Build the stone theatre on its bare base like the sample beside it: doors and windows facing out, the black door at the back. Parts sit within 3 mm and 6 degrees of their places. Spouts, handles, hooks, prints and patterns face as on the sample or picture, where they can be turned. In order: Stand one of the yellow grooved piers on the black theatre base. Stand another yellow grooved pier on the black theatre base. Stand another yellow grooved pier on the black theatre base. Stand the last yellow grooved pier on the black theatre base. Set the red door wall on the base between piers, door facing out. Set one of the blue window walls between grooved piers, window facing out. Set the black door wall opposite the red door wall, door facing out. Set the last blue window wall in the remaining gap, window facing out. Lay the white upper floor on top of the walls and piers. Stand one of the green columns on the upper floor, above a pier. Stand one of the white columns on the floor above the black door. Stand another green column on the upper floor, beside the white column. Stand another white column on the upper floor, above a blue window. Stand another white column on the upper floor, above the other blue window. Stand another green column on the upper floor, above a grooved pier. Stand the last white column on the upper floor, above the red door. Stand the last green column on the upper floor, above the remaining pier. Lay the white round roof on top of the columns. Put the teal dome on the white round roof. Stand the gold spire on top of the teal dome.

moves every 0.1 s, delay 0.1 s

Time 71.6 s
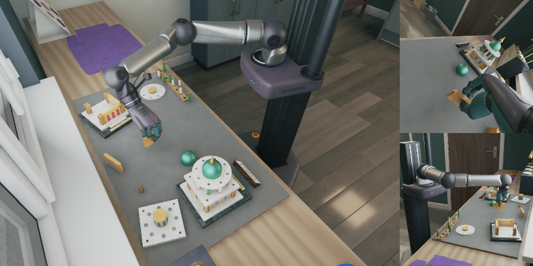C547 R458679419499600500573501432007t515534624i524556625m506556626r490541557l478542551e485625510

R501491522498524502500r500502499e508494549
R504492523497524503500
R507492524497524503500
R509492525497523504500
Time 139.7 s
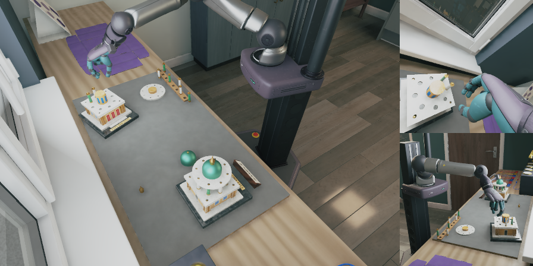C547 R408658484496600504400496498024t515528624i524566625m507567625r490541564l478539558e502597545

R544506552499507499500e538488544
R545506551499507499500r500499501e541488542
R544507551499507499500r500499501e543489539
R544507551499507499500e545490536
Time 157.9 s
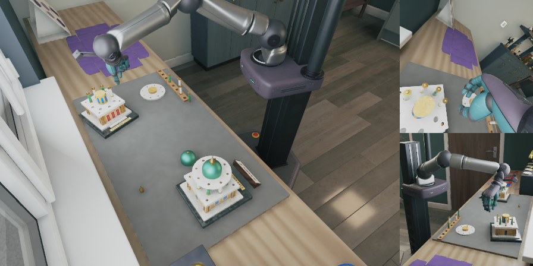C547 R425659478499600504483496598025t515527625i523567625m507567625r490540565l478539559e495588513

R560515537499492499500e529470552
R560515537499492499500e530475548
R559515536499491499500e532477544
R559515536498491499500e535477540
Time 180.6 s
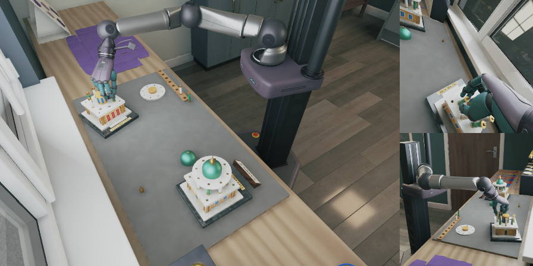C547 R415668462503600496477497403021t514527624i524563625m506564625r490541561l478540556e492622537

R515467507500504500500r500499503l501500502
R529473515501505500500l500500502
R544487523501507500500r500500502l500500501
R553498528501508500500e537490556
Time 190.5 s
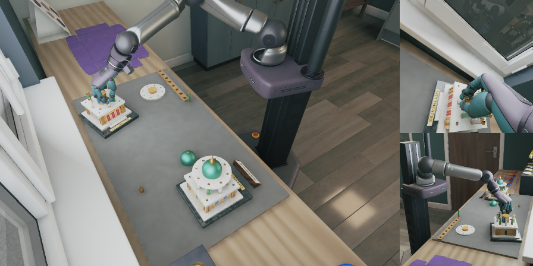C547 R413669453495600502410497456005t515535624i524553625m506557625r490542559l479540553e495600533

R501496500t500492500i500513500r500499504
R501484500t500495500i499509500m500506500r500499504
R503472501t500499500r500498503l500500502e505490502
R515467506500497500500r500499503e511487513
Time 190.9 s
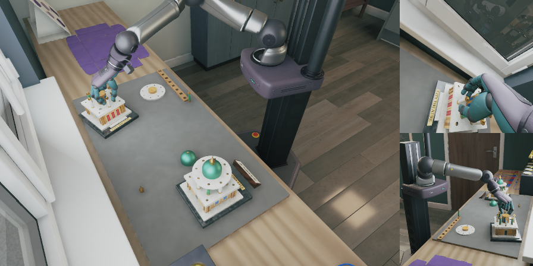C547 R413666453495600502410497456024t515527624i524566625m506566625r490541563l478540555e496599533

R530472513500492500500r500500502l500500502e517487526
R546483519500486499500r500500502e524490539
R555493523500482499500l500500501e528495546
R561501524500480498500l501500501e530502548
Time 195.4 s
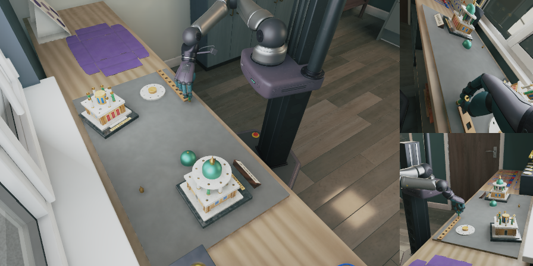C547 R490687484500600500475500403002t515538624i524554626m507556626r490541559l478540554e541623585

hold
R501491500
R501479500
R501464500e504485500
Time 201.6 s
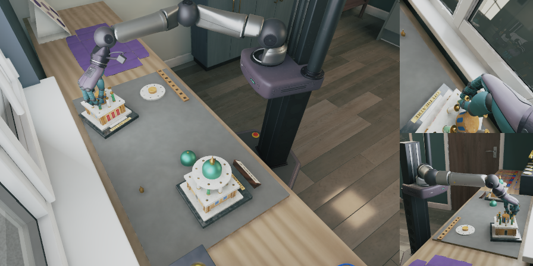C547 R405668450499600497444497417003t515538625i524555626m506556625r490541559l479541553e489618528

R500500499t500495500i500505500m500505500
R500498499500499500500t500493500i500508500m500508500r500500502l500499502
R501489499t500496500i500506500m500505500r500498503l500499504
R501480500i500503500m501502500r500498504l500499504
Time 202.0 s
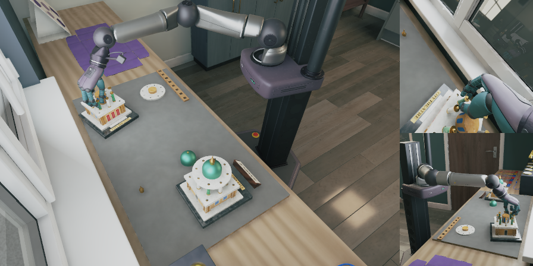C547 R404668449500600497445497417016t515531625i524562626m506563625r490541561l478540555e489618528

R501475501l500499504
R501477501r500500502
R501485500r500500502
hold
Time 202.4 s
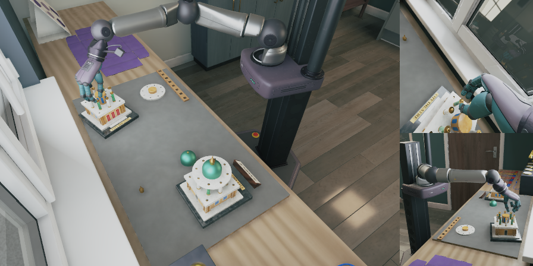C547 R404661450499600497445497417017t515531625i524563626m507563625r490540564l478539559e489614527

R501497500r500500502
Rr500501501
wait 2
R508493509500504500500t500489500i500511500m500511500e505496513
R516488519501508500500t500481500i500519500m500519500e512487527
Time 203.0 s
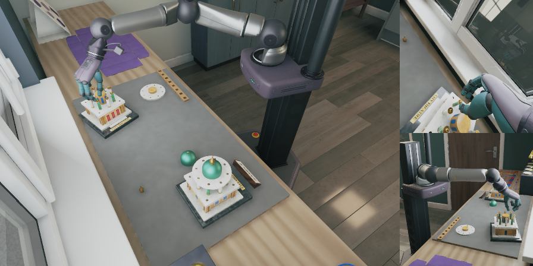C547 R404660450500600497445497417018t515531625i524563626m507563625r490540566l478539559e490614528

R527486533501514500500e522476544
R536490543501519500500e531470553
R542495550500522499500
R545498552500523499500
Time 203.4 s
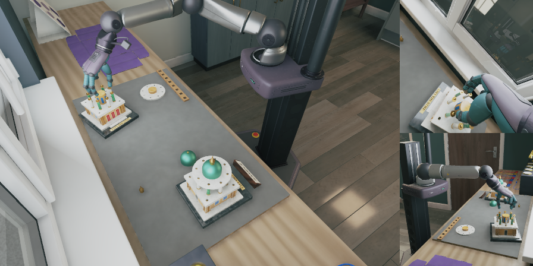C547 R413656461499600498431498427054t515513625i524581626m507582625r490540566l478539559e499604544

R546500552500524499500
R546500552501524499500e550457535
R545500552501524499500
R545502552501523499500
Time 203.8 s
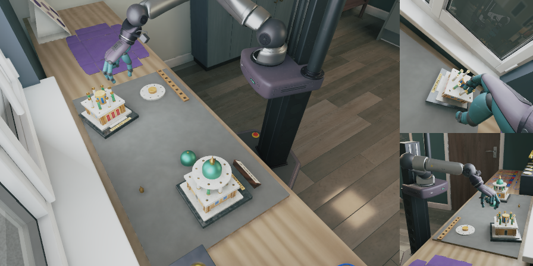C547 R428656478499600499414498449055t515512625i524582626m507582625r490540566l478539559e516589558

R543509550501523499500e548463515
R541520547501522499500e541470510
R533535538501518499500e526484506
R525548528500513499500e509497504
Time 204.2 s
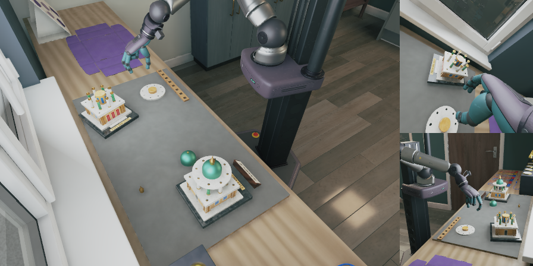C547 R442660495499600500404499473055t515512625i524582626m507582625r490540566l478539559e530579562

R515558517500508499500e492513504
R509561509e481525506
R505554503
R503542500
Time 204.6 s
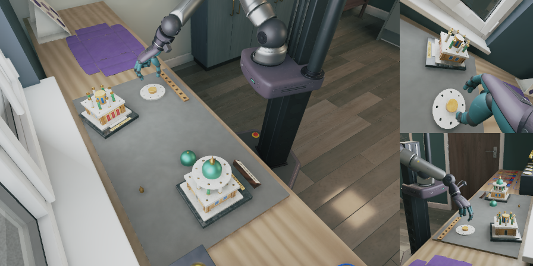C547 R447682501500600500402500482055t515512625i524582626m507582625r490540566l478539559e527585564

R502526499
hold
hold
hold
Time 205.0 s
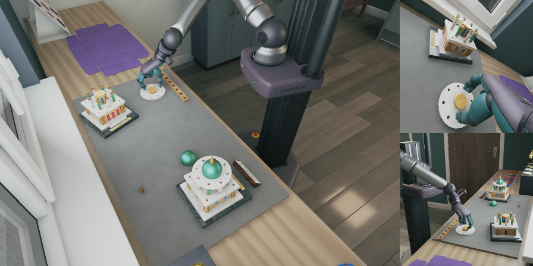C547 R447688501500600500402500482055t515512625i524582626m507582625r490540566l478539559e524589565

hold
R500505500t500505500i500495500m500495500
R500511500
R501514500t500505500i500495500m500495500
R501512500t500504500i500494500m500495500
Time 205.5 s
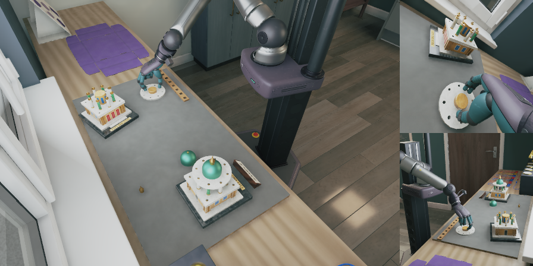C547 R447691501500600500402500482046t515516625i524577626m507577625r490540566l478539559e522592565

Rt500505500i500494500m500495500
Rt500505500i500494500m500495500
Rt500506500i500494500m500495500
Rt500507500i500493500m500499500
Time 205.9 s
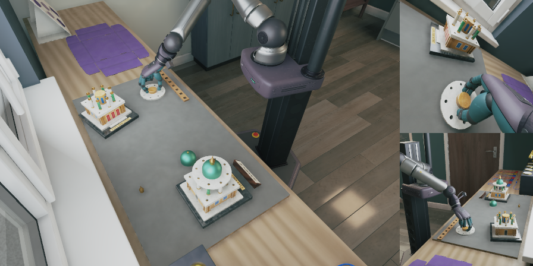C547 R447692501500600500402500482039t515518625i524572626m507572626r490540566l478539559e522593565

Rt500508499i500498499
Rt500504499i499496499m500498499
Rt501511498i499493499m500494499r500500499l501500499
Rt502518496i499488498m499490497r500500497l501500497
Rt502523494i498486497m499489496
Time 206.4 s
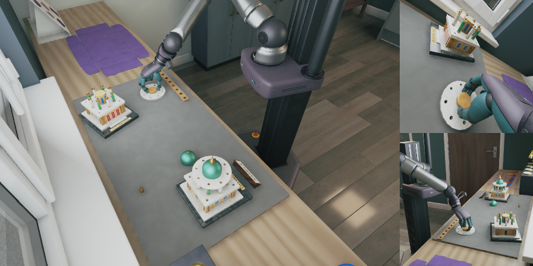C547 R447692501500600500402500482034t515521625i524570626m506570625r490540564l479539558e522593565

Rr500500497l501500497
Rm500490497r500500497
Rr500500497l500500498
R502497500r500500497l500500498
R502488500
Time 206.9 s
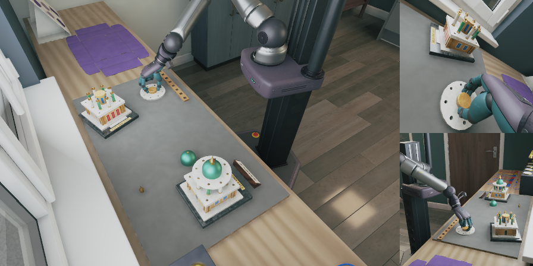C547 R447692501500600500402500482033t515522625i524570626m506570625r490540560l479539555e522593566

R501473500r500501497l500501498
R500457499e516469492
R497446496e518465489
R493441492r499501499l500501499e517467488
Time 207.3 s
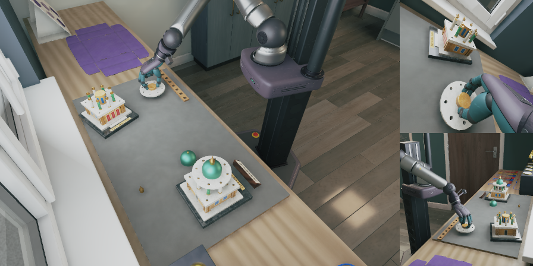C547 R447684501500600500402500482032t515522625i524569626m506570625r491541557l479540552e526584563

R485441486500499500500e508475486
R477447478500498500500
R469457469500496500500r500501499l500501499
R462468463500496500500
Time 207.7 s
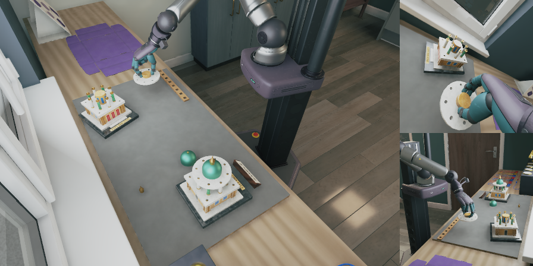C547 R441665496500600500402500481032t515522625i524569626m506570625r490542557l478541552e526578558

R458476459500496500500e462514476
R456481458499496501500
R456483458499496501500
R456484458500495501500
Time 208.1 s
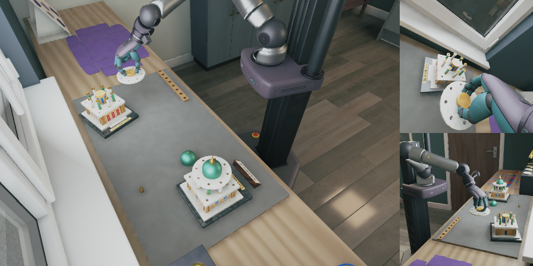C547 R427657483500600500403500476032t515522625i524569626m506570625r490542556l478542551e514582549

R455485457500495501500e461522463
R455486457500495501500e461525459
R459493461500496500500e466526460
R467503468e472524465
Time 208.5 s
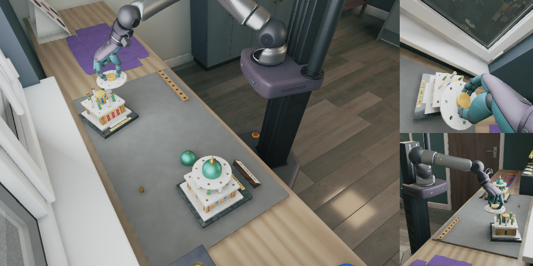C547 R411653468500600500404500471032t515522625i524569626m506570625r490542556l478542551e501590536

R478511479500498501500
R489513489500499501500
R496510496
hold
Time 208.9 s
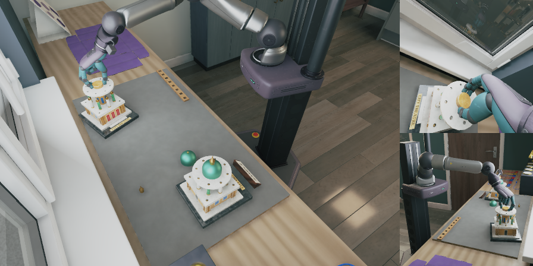C547 R404656461500600500405500468032t515522625i524569626m506570625r490542556l478542551e496595530

hold
hold
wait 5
R502499501
R502502501
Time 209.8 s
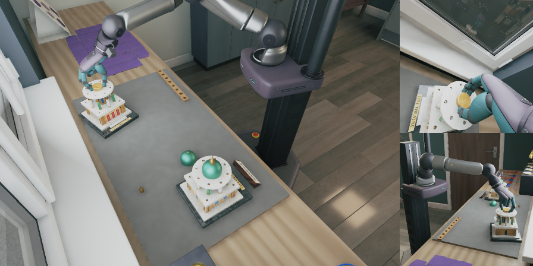C547 R403657461500600500405500468032t515522625i524569626m506570625r490542556l478542551e496595530

R502504501
R501506501499500501500
R501506500
R501506501
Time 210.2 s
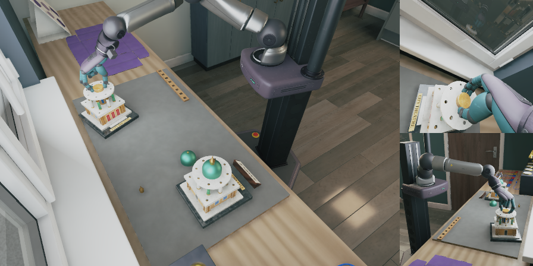C547 R404659461499600500405499468032t515522625i524569626m506570625r490542556l478542551e496596531

R501505500
R501505501
hold
hold
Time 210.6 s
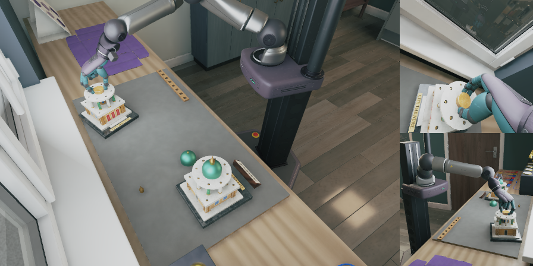C547 R404661461499600499405499468032t515522625i524569626m506570625r490542556l478542551e496597531

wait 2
Rt502518496i499490497m500492497r500501500
R501500500t501507499i500496499m500497499
R501500500500499500500t500499500i500501500m500501500r500499500
R501499500t500497500i500503500m500503500r500499500
R501493500t500495500i499505500m500505500
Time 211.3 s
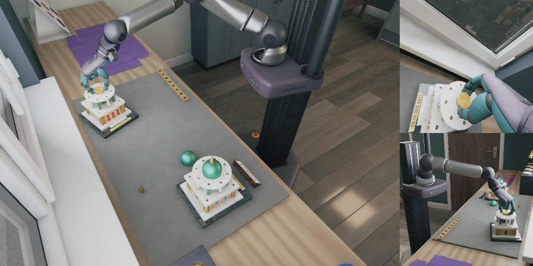C547 R404661461500600499405499468036t515520625i524571626m506572626r490542556l478542551e495597531

R503486499500501500500t500486499i499516499m500515499r500499502l500499501
R515481491500500500500t500481500i500519500m500519500r500499506l501498505
R530482480500499500500t500487500m500514500r500499505l500498504e509482500
R545490470500497500500i500506500l501499506e510479500
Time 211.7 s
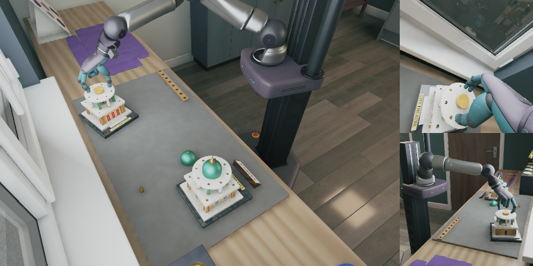C547 R407657458500600499405500468072t514503625i524590626m507590625r490541561l478540555e497593531

R553500465500496500500r500500502e510480498
R557509462500496500500r500500502l501499504e508480494
R558514461500496500500r500500502l500500502e507482490
R559514460500496500500r500500502l500500501e505483487
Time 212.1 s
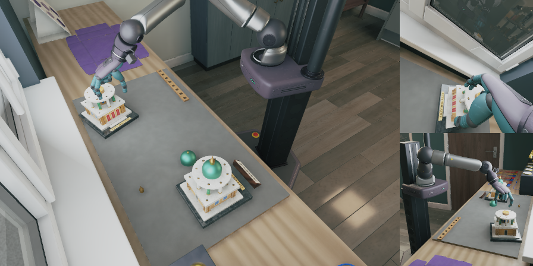C547 R425658446499600499407499464075t514502625i524592626m507592625r490540563l479539559e501586530

R559515461500496499500r500500502e503486484
R558515462500496499500r500500502e502487481
R558515462500496500500e500490477
R558515462500496500500e499491476
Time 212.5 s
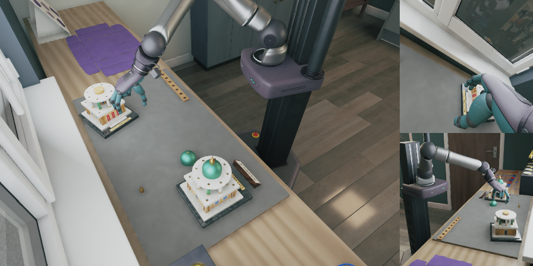C547 R447664431499600500409499459075t515502625i524592626m507592625r490540566l479539560e502581524

R558514461500496500500e498494473
R558515461500496499500e496496470
R558515461500496499500e495499467
R558515462500496500500e495501465
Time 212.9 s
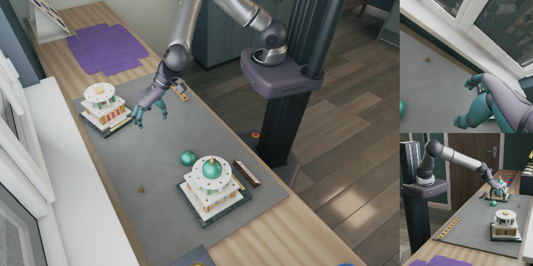C547 R467669418500600500411500455075t515502625i524592626m507592625r490540566l479539560e501579514

R558516462500496500500e494504462
R557518463500496500500e494507459
R553520465500496500500e493511458
R543523473500497500500
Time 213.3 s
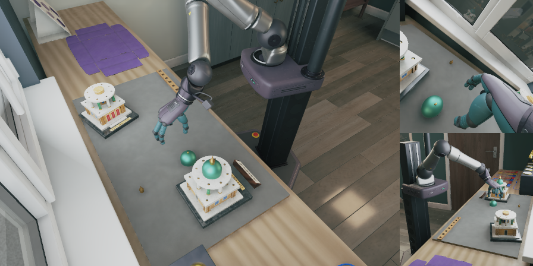C547 R483675407500600500413500451075t515502625i524592626m507592625r490540566l479539560e499581501

R530523481
R517517491500499500500
hold
hold
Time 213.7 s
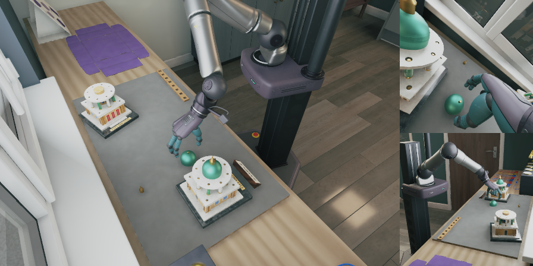C547 R491681402500600500414500450075t515502625i524592626m507592625r490540566l479539560e498584493

R501500501
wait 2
R501510501t500504500i500497500m500495500
R501521501
R501529501i500497500m500495500
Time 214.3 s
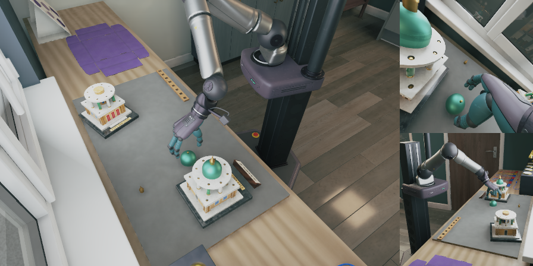C547 R491683402500600500414500450071t515504625i524590626m507589625r490540566l479539560e497586492

R501529501t500504500i500497500m500495500
R501524501i500497500m500495500
R501517501t500504500i500496500m500495500e494514496
R501509501t500504500i500496500m500495500
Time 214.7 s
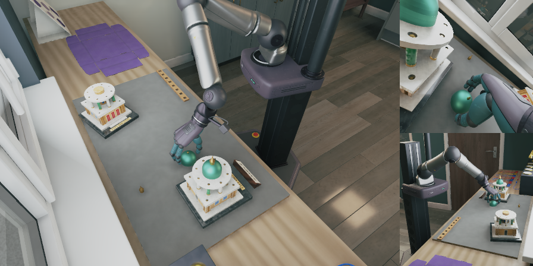C547 R491693402500600500414500450061t515508625i524586626m506583625r490540566l479539560e494591489

Ri500496500m500499500
Rt500504500i500496500m500501500
Rt500504500i500496500
Rt500499500i500495500
